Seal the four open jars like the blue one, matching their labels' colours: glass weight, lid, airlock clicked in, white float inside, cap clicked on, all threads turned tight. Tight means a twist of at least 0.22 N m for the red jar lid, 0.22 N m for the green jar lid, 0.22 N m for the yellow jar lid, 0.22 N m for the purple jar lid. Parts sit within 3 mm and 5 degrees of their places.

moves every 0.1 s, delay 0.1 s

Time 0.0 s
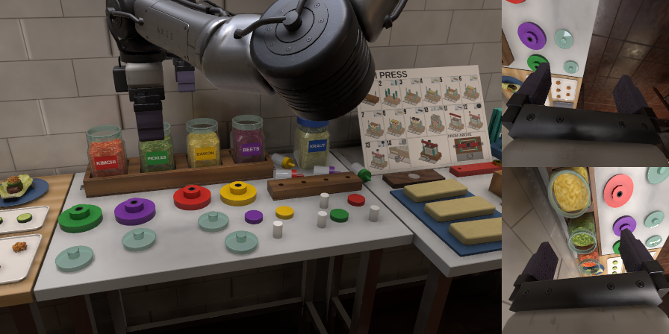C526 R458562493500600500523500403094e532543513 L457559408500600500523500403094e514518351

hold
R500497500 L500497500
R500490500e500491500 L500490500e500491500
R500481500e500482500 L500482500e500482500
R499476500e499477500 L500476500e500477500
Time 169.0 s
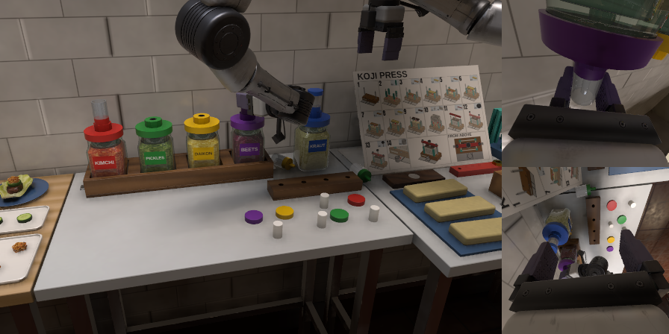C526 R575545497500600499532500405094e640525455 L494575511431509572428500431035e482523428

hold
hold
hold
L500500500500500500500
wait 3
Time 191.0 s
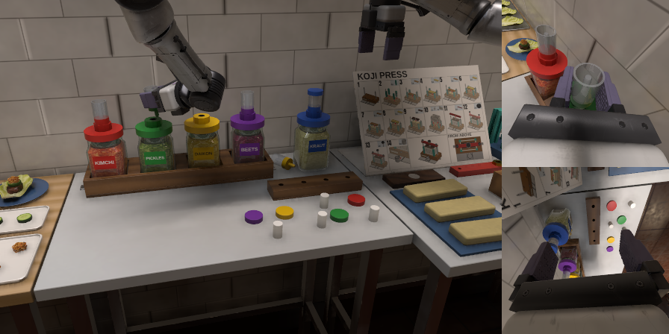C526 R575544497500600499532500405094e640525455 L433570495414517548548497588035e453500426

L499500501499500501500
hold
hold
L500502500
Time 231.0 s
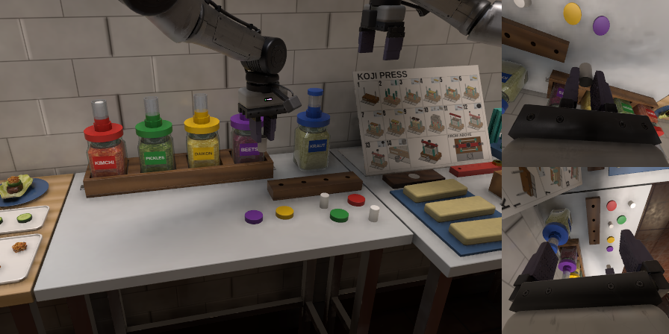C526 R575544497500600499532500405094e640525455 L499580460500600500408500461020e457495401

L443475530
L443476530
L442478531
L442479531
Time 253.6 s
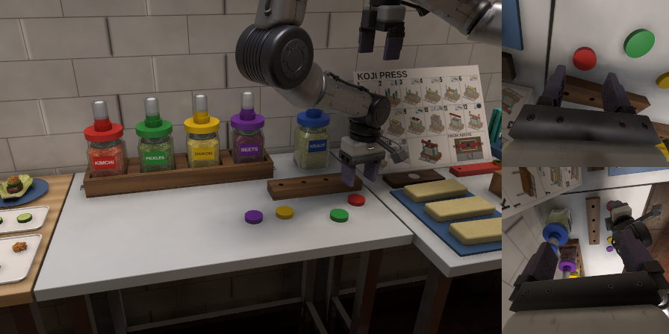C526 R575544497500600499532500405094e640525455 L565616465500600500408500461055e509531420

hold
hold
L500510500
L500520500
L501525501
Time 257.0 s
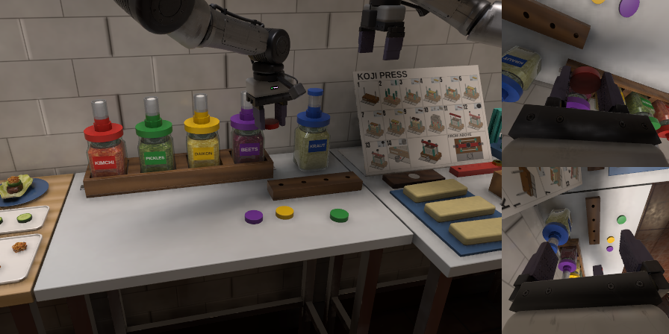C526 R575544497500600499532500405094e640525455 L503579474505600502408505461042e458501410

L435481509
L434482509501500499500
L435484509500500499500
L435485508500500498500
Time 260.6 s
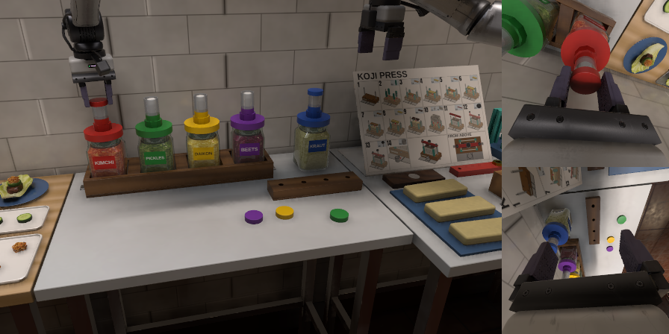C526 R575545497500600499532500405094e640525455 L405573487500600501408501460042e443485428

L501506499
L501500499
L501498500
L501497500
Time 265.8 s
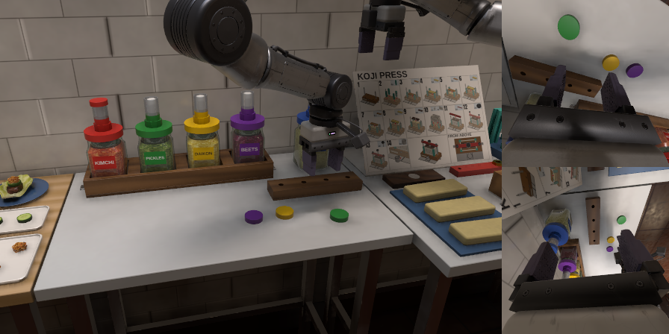C526 R575544497500600499532500405094e640525455 L543604450500600500408500460055e490521404

L518533495
L505518499
hold
L499500500
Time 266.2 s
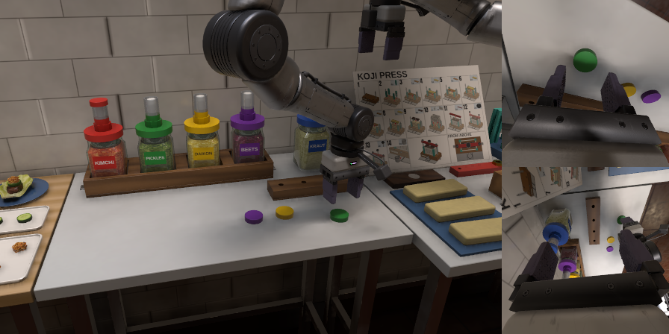C526 R575544497500600499532500405094e640525455 L551616448500600500408500460055e497524406

hold
L500502500
L500510500
L500519500
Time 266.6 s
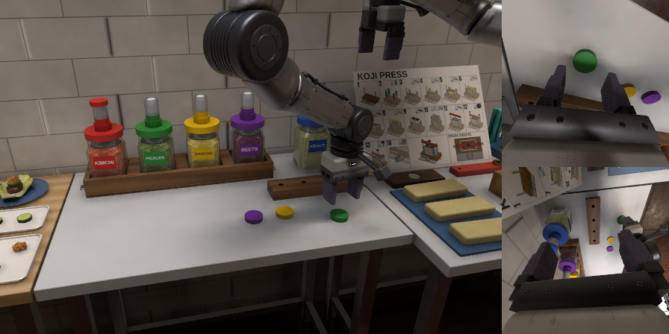C526 R575544497500600499532500405094e640525455 L550616447500600500408500460055e497525406

L500524501
L499523500
L499518500
L500513500
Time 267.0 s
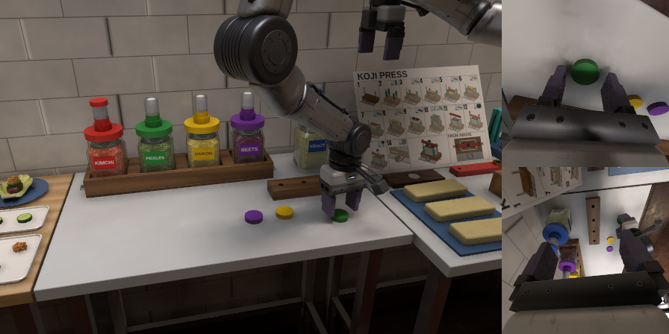C526 R575544497500600499532500405094e640525455 L550626448500600500408500460055e502527409

L500507500
hold
hold
hold
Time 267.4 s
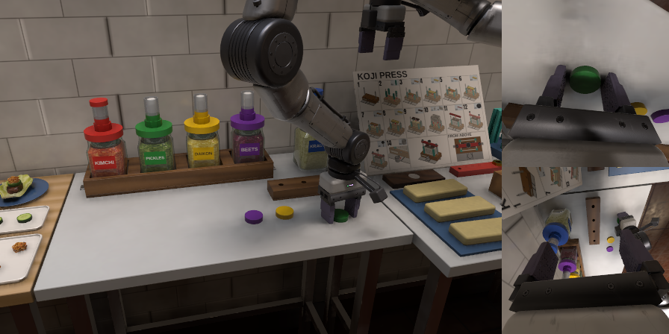C526 R575544497500600499532500405094e640525455 L550628448500600500408500460055e503527410

L501500500500500500478
hold
hold
hold
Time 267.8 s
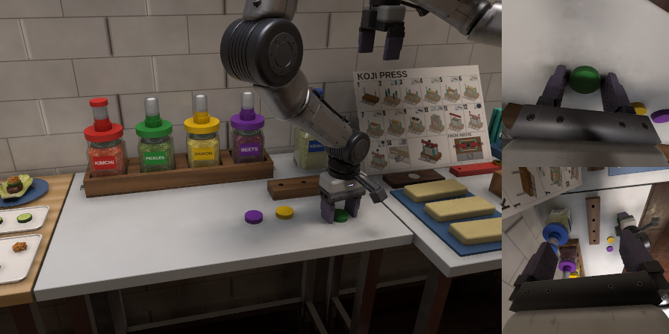C526 R575544497500600499532500405094e640525455 L550628448500600500408500460053e503527410

hold
hold
hold
hold
L500498500
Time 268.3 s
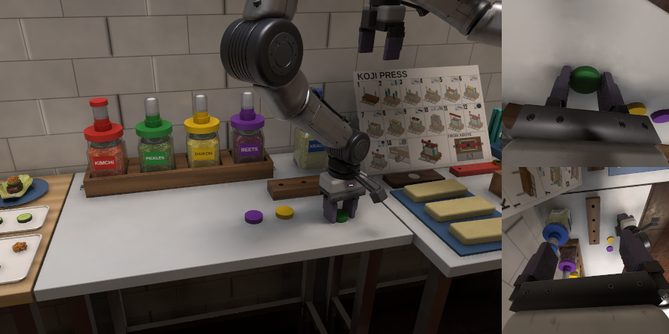C526 R575544497500600499532500405094e640525455 L550628448500600500408500460041e503527410

L500489500
L499480499e488495494
L499472499e485493492
L498466501e483491490
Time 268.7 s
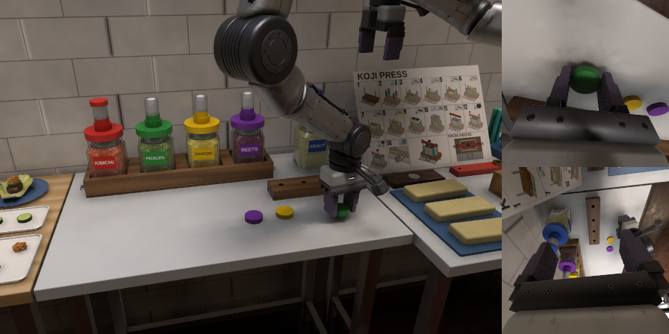C526 R575544497500600499532500405094e640525455 L550621447500600500408500460041e499525407

L492457504e477488488
L481452508500500499500e469485489
L467452514501500499500e462481493
L457456518501500499500e458477498
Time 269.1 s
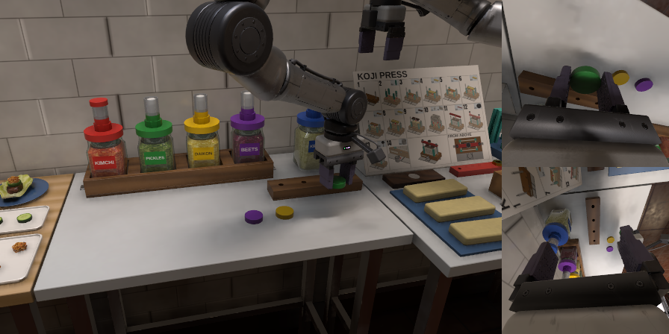C526 R575545497500600499532500405094e640526455 L543602451501600500408501460041e486519403

L451461520501500499500e456475501
L448465521501500498500
L446468521
L445470522501500498500
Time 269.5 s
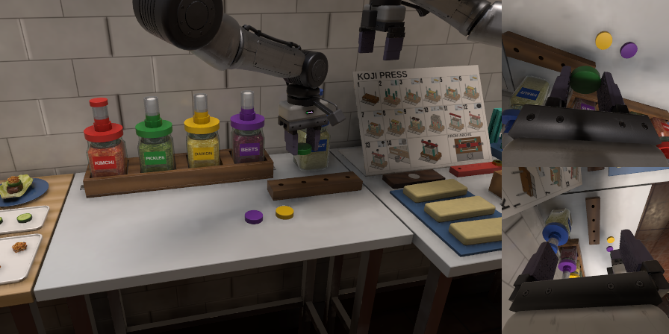C526 R575544497500600499532500405094e640525455 L522586459504600501408504460041e468508404

L444473523501500498500
L443475523501500498500
L443476523501500498500
L443478523
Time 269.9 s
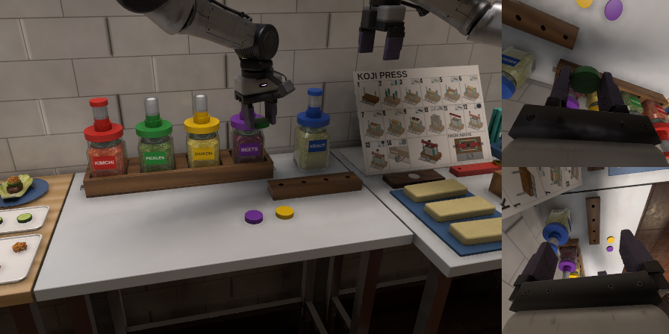C526 R575544497500600499532500405094e640525455 L498575469507600503408507461041e454494406

L443479523501500498500
L443481523501500498500
L441482523501500498500
L441484524
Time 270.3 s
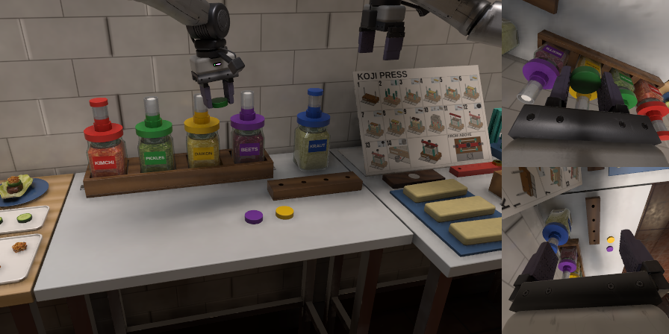C526 R575544497500600499532500405094e640525455 L474567479510599504409510461041e445482409

L440486524501500499500
L441489523501500499500
L440493524501500499500
L442499523500500499500
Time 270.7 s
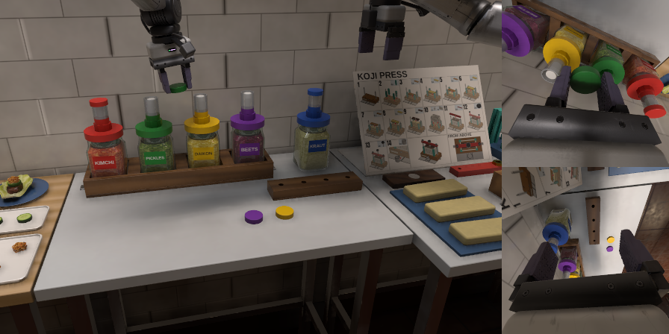C526 R575544497500600499532500405094e640525455 L448562489512599505409513461041e442479414

L456507518500500499500
L472514511
L487512505e501505510
hold
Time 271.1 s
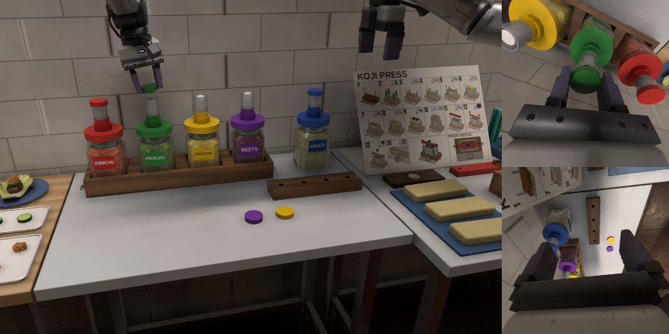C526 R575544497500600499532500405094e640525455 L435566494513599505409514461041e443483421

hold
hold
hold
hold
L501505500501500498500
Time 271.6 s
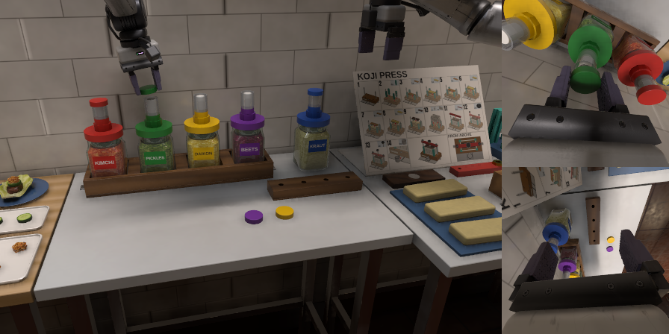C526 R575544497500600499532500405094e640525455 L434566494513599505409514461041e442482421

L501510500502500496500
L501510500
L501507500
L502504501499500502500
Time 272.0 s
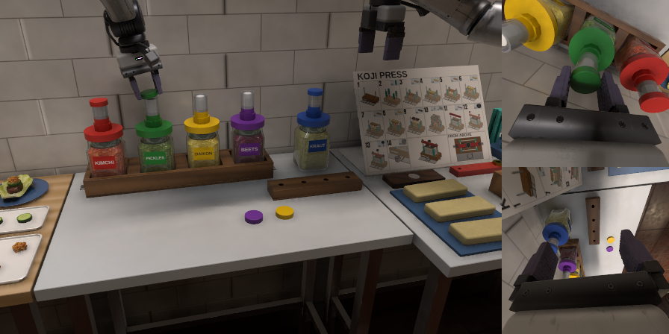C526 R575544497500600499532500405094e640525455 L435569494516598507410518461041e443484422

L504502501498500504500
L503502502496500509500
L501503501494500513500
L500503501496500510500
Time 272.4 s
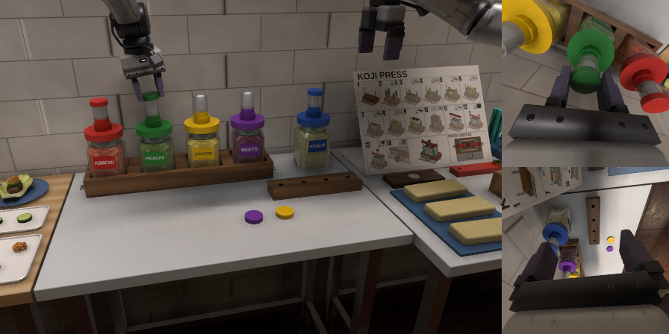C526 R575544497500600499532500405094e640525455 L435570495507600503408507461041e444485423

L500501501
L501500500500500501500
hold
hold
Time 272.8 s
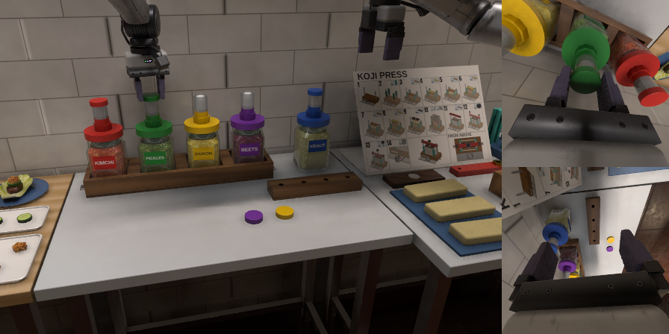C526 R575544497500600499532500405094e640525455 L435571495500600500408500461041e444486423

L500505500
L500510500
L500511500
L500511500
